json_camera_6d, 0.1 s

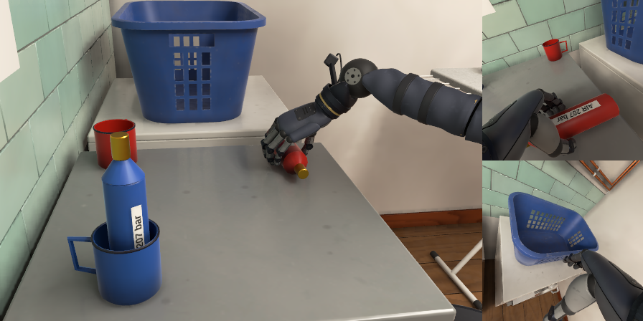R 168 -461 1138, -1 92 40, -80 -25 55, 96, tips 15 -12 123, 21 106 124, 4 106 125, -13 107 122, -28 104 102. L 100 -21 1002, -8 70 71, 98 -6 17, 59, tips 15 -10 124, 21 -84 125, 4 -84 125, -13 -85 121, -28 -82 109. Camera 413, 1 -92 -40
{"right": {"position": [0.168, -0.461, 1.138], "rotation": [-0.603, 0.313, -0.733, -0.797, -0.251, 0.549], "gripper": 0.096, "thumb": [0.015, -0.012, 0.123], "index": [0.021, 0.106, 0.124], "middle": [0.004, 0.106, 0.125], "ring": [-0.013, 0.107, 0.122], "little": [-0.028, 0.104, 0.102]}, "left": {"position": [0.100, -0.021, 1.002], "rotation": [-0.161, -0.709, 0.687, 0.984, -0.061, 0.169], "gripper": 0.059, "thumb": [0.015, -0.010, 0.124], "index": [0.021, -0.084, 0.125], "middle": [0.004, -0.084, 0.125], "ring": [-0.013, -0.085, 0.121], "little": [-0.028, -0.082, 0.109]}}

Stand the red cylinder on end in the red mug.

{"right": {"position": [0.168, -0.461, 1.138], "rotation": [-0.604, 0.313, -0.733, -0.797, -0.251, 0.549], "gripper": 0.096, "thumb": [0.015, -0.012, 0.123], "index": [0.021, 0.106, 0.124], "middle": [0.004, 0.106, 0.125], "ring": [-0.013, 0.107, 0.122], "little": [-0.028, 0.104, 0.102]}, "left": {"position": [0.101, -0.021, 1.003], "rotation": [-0.161, -0.708, 0.687, 0.984, -0.060, 0.168], "gripper": 0.051, "thumb": [0.015, -0.013, 0.124], "index": [0.021, -0.079, 0.125], "middle": [0.004, -0.079, 0.125], "ring": [-0.013, -0.080, 0.121], "little": [-0.028, -0.078, 0.109]}}
